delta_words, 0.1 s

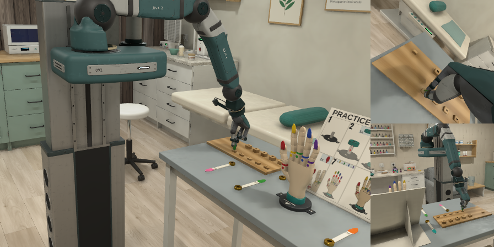R 233 538 1424, -21 97 -14, 80 26 54, 0, tips 15 37 124, 17 51 125, 6 44 72. Base. Camera 587, 1 31 95, 100 -5 0

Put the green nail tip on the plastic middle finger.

R right 0 tipaway 0 open 1t500506498i500500499m500500498 B500500500
